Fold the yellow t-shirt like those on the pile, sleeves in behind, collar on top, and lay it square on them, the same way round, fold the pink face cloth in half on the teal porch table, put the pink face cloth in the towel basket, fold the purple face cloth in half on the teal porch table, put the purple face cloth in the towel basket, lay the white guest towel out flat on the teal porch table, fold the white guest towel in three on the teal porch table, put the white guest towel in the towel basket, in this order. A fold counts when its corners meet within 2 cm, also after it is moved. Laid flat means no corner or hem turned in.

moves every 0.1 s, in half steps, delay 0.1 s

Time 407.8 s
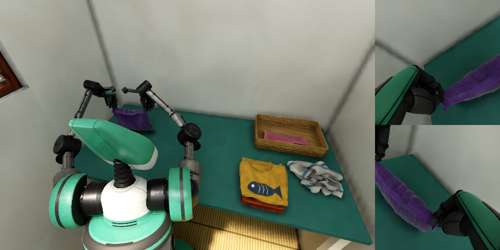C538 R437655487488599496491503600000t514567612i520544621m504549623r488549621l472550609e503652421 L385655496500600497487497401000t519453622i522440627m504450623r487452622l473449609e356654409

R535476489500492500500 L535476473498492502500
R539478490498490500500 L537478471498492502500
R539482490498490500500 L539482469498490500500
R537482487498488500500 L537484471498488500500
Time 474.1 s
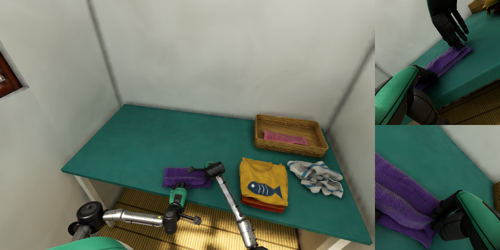C538 R525703396497600500505500600000t517541624i524556626m504555625r488549622l473551609e554678294 L494713373508590543485544411096t515511623i521396625m504396625r487395622l472397603e401687338

R499506506
hold
R502500502 Lm500506501
hold
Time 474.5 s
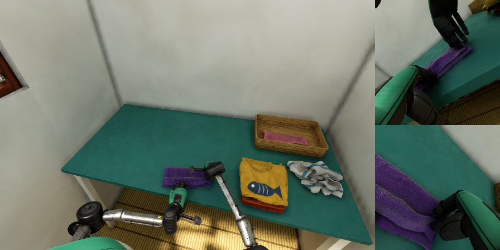C538 R525703396497600500505500600000t517541624i524556626m504555625r488549622l473551609e553678295 L494713373507590543485544411096t515511623i521396625m504395626r487395622l472397603e401687338

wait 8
Lm500506500
hold
hold
hold
hold
hold
hold
hold
Lm500505501
hold
Lm500505502
hold
hold
Li499502500
hold
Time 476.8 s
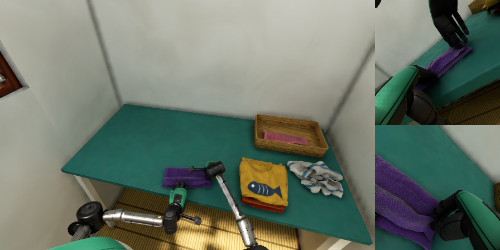C538 R525703397497600500505500600000t517541624i524556626m504555625r488549622l473551609e553678295 L494713373507590543485544411096t515511623i521396625m504396626r487395622l472397603e401687338

hold
Li500501500
Li500502501
Li500504501
Li500506501
Li500506501m500505500
Li500507502
Li500508502
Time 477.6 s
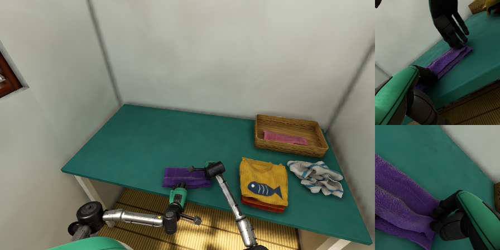C538 R525703397497600500505500600000t517541624i524556626m504555625r488549622l473551609e553678295 L494713373508590543485544411096t515511623i520399625m504397625r487395622l472397603e401687338

Li501509502
Li501510502
Li500511502
Lm500503501
hold
Li500510502m500502501
hold
Lm500501500
hold
hold
hold
Lm500500501
hold
hold
Lm499500500
hold
hold
Li501510502
hold
hold
Lm500500499
hold
hold
Li500510502
hold
hold
Lm501500501
hold
hold
hold
Lm500501500
hold
hold
hold
hold
Lm499501500
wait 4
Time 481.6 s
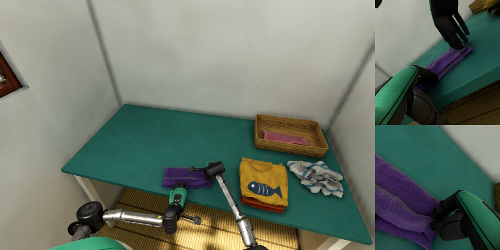C538 R525703397497600500505500600000t517541624i524556626m504555625r488549622l473551609e553678295 L494713373508590544485544412096t515511623i521400626m504395626r487395622l472397603e401687338

hold
hold
hold
hold
hold
hold
hold
hold
hold
Lm501500500
hold
hold
hold
hold
Lm499500500
hold
hold
Li500510502
hold
hold
hold
Lm500500501
hold
hold
Lm500501500
hold
hold
hold
hold
hold
hold
hold
Lm500501499
hold
hold
hold
hold
hold
Lm501500501
hold
hold
hold
hold
Lm499500500
hold
hold
hold
hold
hold
hold
hold
hold
hold
hold
hold
hold
hold
hold
Lm500501500
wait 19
Lm499500500
Lm499500500
Lm500500499
Lm501500500
hold
hold
hold
hold
hold
hold
Lm499501500
hold
hold
hold
Lm500500501
hold
hold
hold
hold
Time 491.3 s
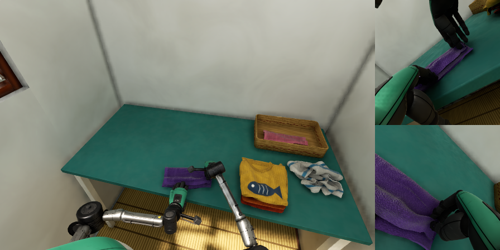C538 R525703397497600500505500600000t517541624i524556626m504555625r488549622l473551609e553678295 L494713373508590544485544412096t515511623i521400626m504395625r487395622l472397603e401687338

hold
hold
hold
Lm501500499
hold
hold
hold
hold
hold
hold
hold
Lm499501501
hold
hold
hold
hold
hold
hold
hold
hold
hold
hold
hold
hold
hold
hold
Lm500500499
hold
hold
hold
hold
Lm500500501
hold
hold
hold
hold
hold
hold
hold
hold
hold
hold
Lm500501500
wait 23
Lm501500499
hold
Lm501500500
hold
Lm499500501
hold
hold
hold
Li501510502
hold
hold
Lm500501500
Li500510502
hold
hold
hold
hold
hold
hold
hold
hold
R500502498
R500502496t501522490i496486494m500494497r500501500l500501500
R501502494t500507497i497496498m500501499r500508500l498508500
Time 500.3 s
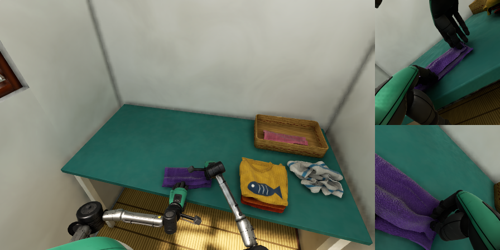C538 R525703396497600500505500600000t517541624i524556626m504555625r488549622l473551609e554678294 L494713373508590544485544412096t515511623i521400626m504396625r487395622l472397603e401687338

R499502494t499498500i498499499m500501500l500505500 Lm499501500
R499502494t499489501i500506499m500508500r500509500l500511500
R501504494t499492501i500502499m500503500r500504500l501505500
R501502492t500488501i500507500m500507500r500507500l500507500 Li500510502
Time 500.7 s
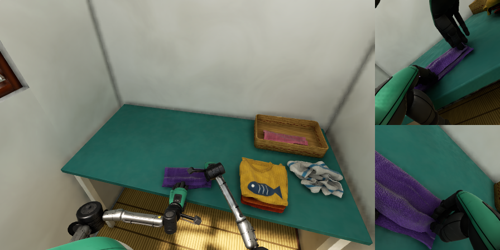C538 R524704395497600500505500600012t515534624i521560625m504561625r488559622l472561609e555679293 L494713373508590544485544412096t515511623i521400626m503396625r487395622l472397603e401687338

R501502494t500489500i500509500m500509500r500510500l500509500
R500502496t500492500r500510500l500509500
Ri500505500
Rl500503500 Lm501500500
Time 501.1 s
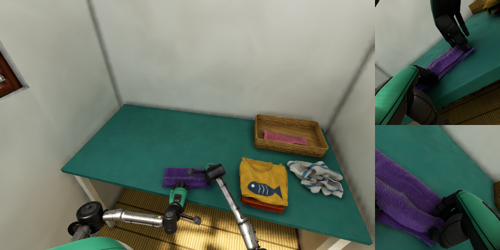C538 R525704394497600501505500600029t515524624i521568625m504568625r488569622l472570609e555679293 L494713373508590544485544412096t515511623i521400626m503396625r487395622l472397603e401687338

hold
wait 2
R500498500t500498500i500502500m500502500r500502500l500502500 L500506498
R498496500i500503500m500503500r500503500l500503500 L498500496
R498492498t500496500i500505500m500505500r500504500l500505500 L497494494
